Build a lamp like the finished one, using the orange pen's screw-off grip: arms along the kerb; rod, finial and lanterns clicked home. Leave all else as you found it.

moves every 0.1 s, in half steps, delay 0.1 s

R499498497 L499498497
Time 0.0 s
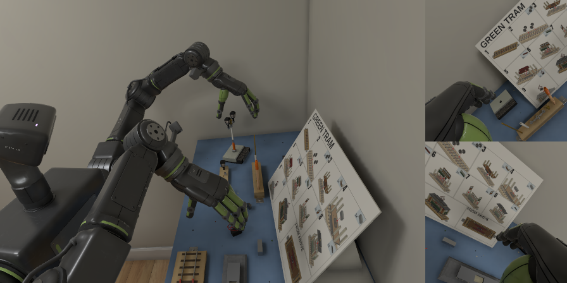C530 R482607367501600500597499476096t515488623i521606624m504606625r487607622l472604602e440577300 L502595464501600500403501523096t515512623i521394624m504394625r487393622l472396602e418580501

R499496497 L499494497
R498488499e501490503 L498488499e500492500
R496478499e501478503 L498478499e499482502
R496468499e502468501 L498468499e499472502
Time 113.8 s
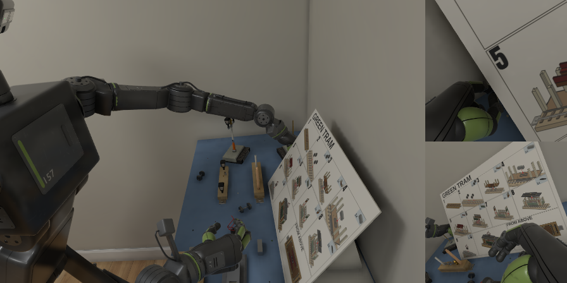C530 R488623373510535593599499490030t515524624i524569625m506569626r490540566l479539559e405601278 L551650455498598481401501511000t533422595i529390621m505460564r490463559l478463555e455582485

L513504488
L509502491
L504500496
hold
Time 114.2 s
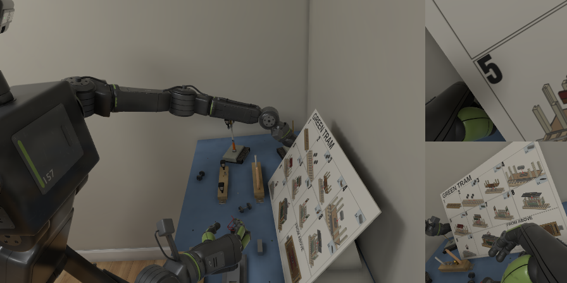C530 R487623373510535593599499490030t515524624i524569625m506569626r490540566l479539559e405601278 L554651453499598481401501511000t533422595i529390621m505460564r490463559l478463555e458583478

hold
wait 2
L498500499
L499504497
L499504497
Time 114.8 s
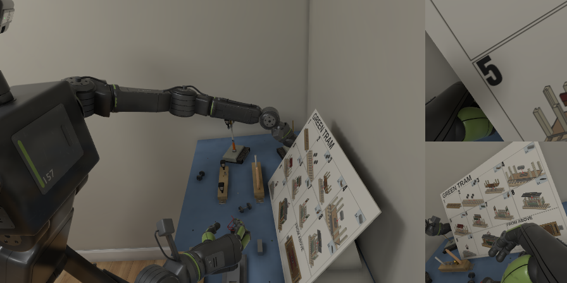C530 R487623373510535593599499490030t515524624i524569625m506569626r490540566l479539559e405601278 L554651453499598481401501511000t533422595i529390621m505460564r490463559l478463555e458583477

L498502499
L496502498
L496502498
hold
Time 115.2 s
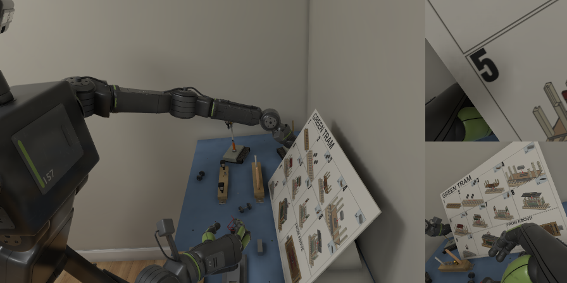C530 R487623373510535593599499490030t515524624i524569625m506569626r490540566l479539559e405601278 L554653453499598481401501511000t533422595i529390621m505460564r490463559l478463555e459584476

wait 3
L496500500
Li499500500
L496500500
hold
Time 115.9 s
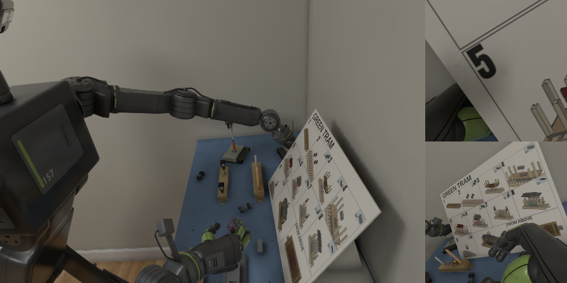C530 R487623373510535593599499490030t515524624i524569625m506569626r490540566l479539559e405601278 L554653453499598481401501511000t533422595i529390621m505460564r490463559l478463555e459585476

hold
hold
L492500503i500502501
L488500505
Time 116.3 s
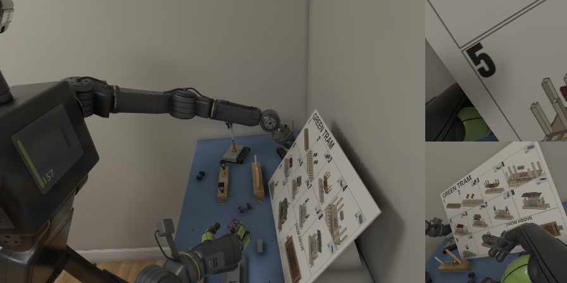C530 R487623373510535593599499490030t515524624i524569625m506569626r490540566l479539559e405601278 L554653453499598481401501511000t533422595i529389621m505460564r490463559l478463555e459585476

L487500504
L486500506
L485500508i499504501
L483500507
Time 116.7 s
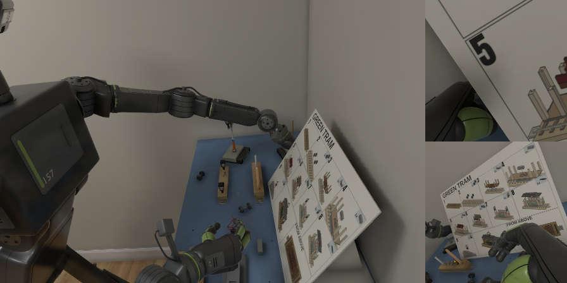C530 R487623373510535593599499490030t515524624i524569625m506569626r490540566l479539559e405601278 L553653454499598481401502511000t533422595i529389621m505460564r490463559l478463555e457585479

L483500507i498504501
L483500507
L485500508
L485500508i499503501
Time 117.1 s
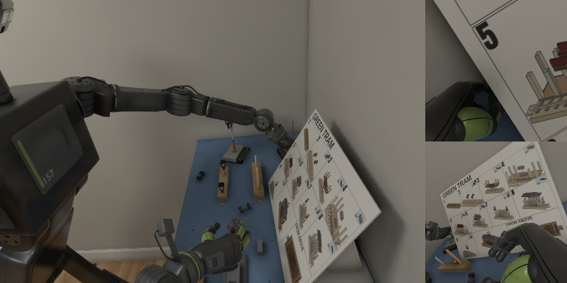C530 R487623373510535593599499490030t515524624i524569625m506569626r490540566l479539559e405601278 L550653456500598481401502511000t533422595i529390621m505460564r490463559l478463555e455584484

L485500508
L485500508i499503502
L484500505i499503502
L486500506
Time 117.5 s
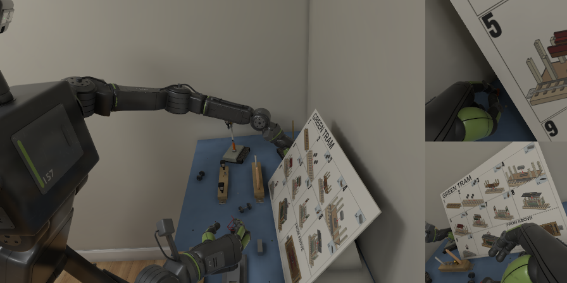C530 R487623373510535593599499490030t515524624i524569625m506569626r490540566l479539559e405601278 L547653458500598481401502511000t533422595i528390621m505460564r490463559l478463555e452584488

L489502504i499503501
Li500502501
hold
hold
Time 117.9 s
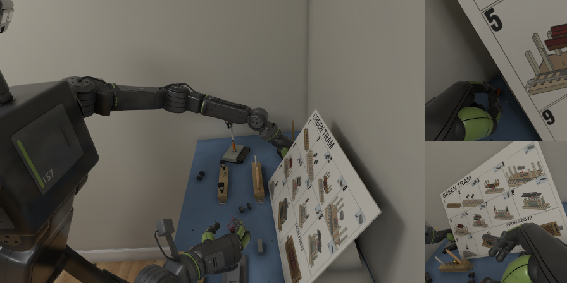C530 R487623373510535593599499490030t515524624i524569625m506569626r490540566l479539559e405601278 L546653458500598481401502511000t533422595i529391622m505460564r490463559l478463555e451584489

L493500501504500502500i499502500
L487500503504500500500
L487502504505500498500
L485500504505500498500e497490510
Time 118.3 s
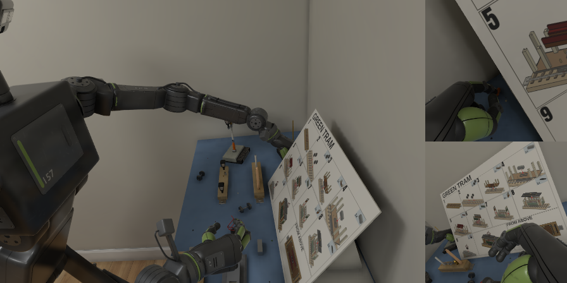C530 R488624373510535593599499490030t515524624i524569625m506569626r490540566l479539559e405601278 L545653459500598482401502511000t533422595i529390621m505460564r490463559l478463555e451583490

L484500505505500498500
L487500504505500498500
L487500504504500500500
L487500504504500500500
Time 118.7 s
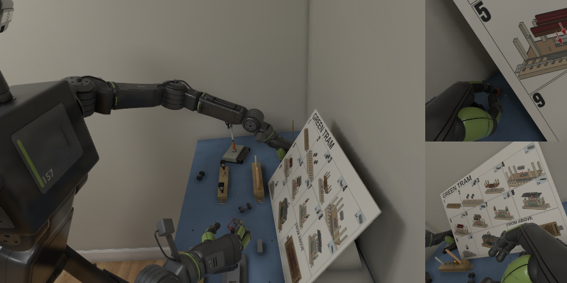C530 R487623373510535593599499490030t515524624i524569625m506569626r490540566l479539559e405601278 L542653460503599486401504511000t533422595i529390621m505460564r490463559l478463555e449581493

hold
hold
hold
hold
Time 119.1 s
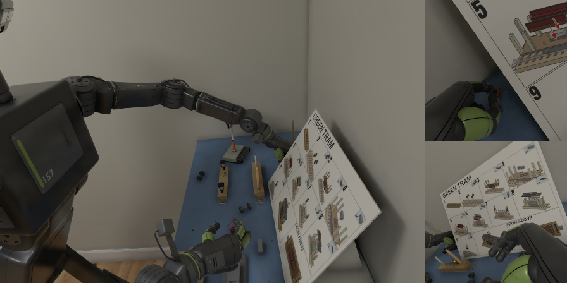C530 R487623373510535593599499490030t515524624i524569625m506569626r490540566l479539559e405601278 L541653461503599487401505511000t533422595i529390621m505460564r490463559l478463555e448581495

L496498503504506502500
L497498505505512503500
L498498508507516504500
L497496510507520504500i500503502
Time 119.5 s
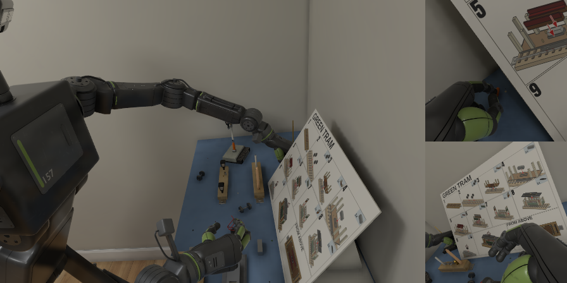C530 R487623373510535593599499490030t515524624i524569625m506569626r490540566l479539559e405601278 L541653461502599489401504516000t533422595i529390621m505460564r490463559l478463555e448581495

L497496510509522504500
L497496510509522504500
L497496510509522504500i499503501
L499496511509524504500i499502501
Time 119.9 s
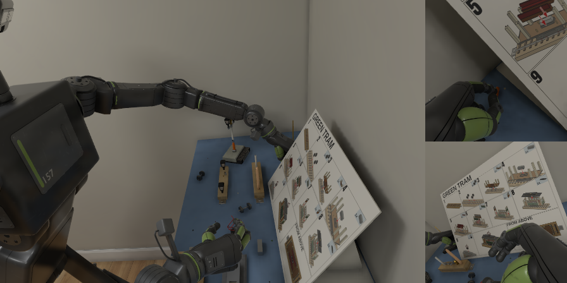C530 R487623373510535593599499490030t515524624i524569625m506569626r490540566l479539559e405601278 L541652464499600495405501531000t533422595i529389621m505460564r490463559l478463555e449581493

L500494509509524504500i499503501
L500494509511524505500
L502494510511524505500i500503501
L501494507509524504500i500504501
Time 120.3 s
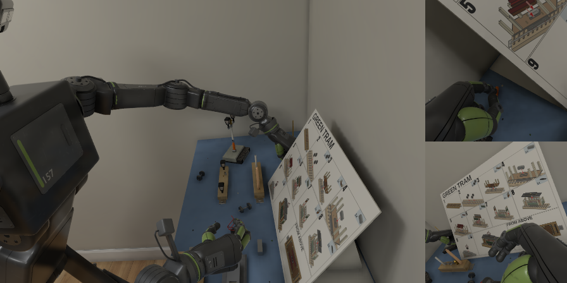C530 R487623373510536593599499490030t515524624i524569625m506569626r490540566l479539559e405601278 L542652467496600502412496547000t533422595i529388621m505460564r490463559l478463555e452581490

L500496504507520504500i500504501
L498498504505512503500i500504501
L497498501504506502500i500504501
hold
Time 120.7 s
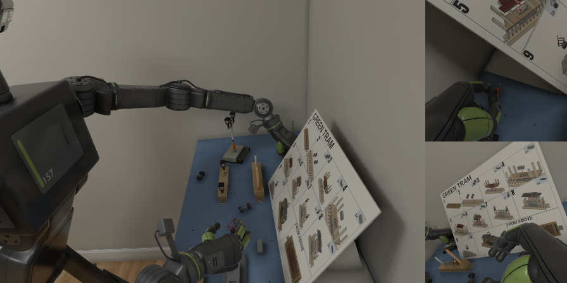C530 R487623373510535593599499490030t515524624i524569625m506569626r490540566l479539559e405601278 L542651468495600508419491559000t533422595i529391621m505460564r490463559l478463555e454581487

hold
hold
hold
hold
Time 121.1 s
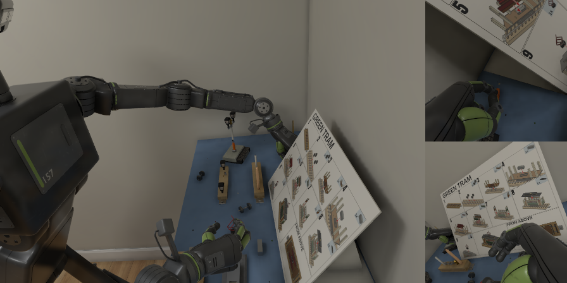C530 R487623373510535593599499490030t515524624i524569625m506569626r490540566l479539559e405601278 L542651468495600508420491559000t533422595i529392622m505460564r490463559l478463555e454581486

hold
Li499501501
hold
Li499500500
L496500503
L496500509i500499500
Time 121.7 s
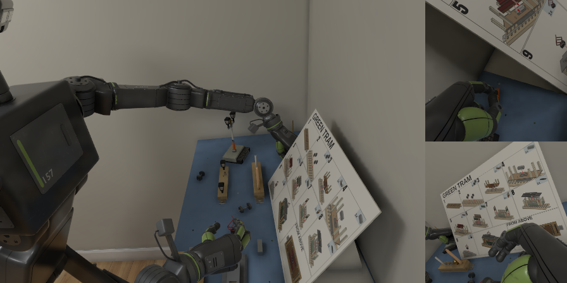C530 R487623373510535593599499490030t515524624i524569625m506569626r490540566l479539559e405601278 L542651468495600508420491560000t533422595i528392622m505460564r490463559l478463555e454581486

L494500513
L493500514
L492500516
L490500515i500501500
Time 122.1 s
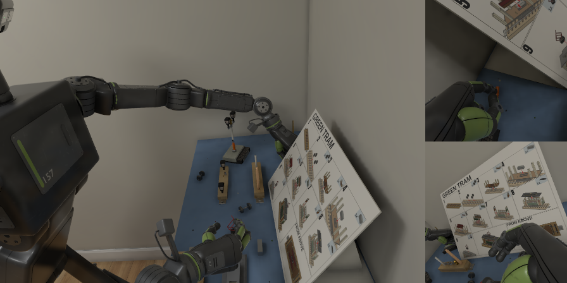C530 R487623373510535593599499490030t515524624i524569625m506569626r490540566l479539559e405601278 L542651471495600508420491560000t533422595i529389621m505460564r490463559l478463555e454581487

L491500513
L491500513i500502500
L494496513i500503501
L495492506
